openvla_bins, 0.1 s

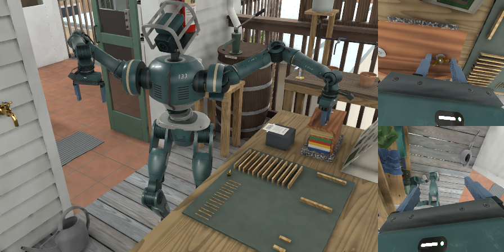R -432 -121 1500, 3 88 47, -97 -8 21, 110. L 632 -27 1573, 2 88 47, -63 38 -68, 46. Base. Camera 920, -3 -88 -47

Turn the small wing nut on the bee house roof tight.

128 128 128 128 128 128 255 128 128 128 127 92 109 106 128 128 128
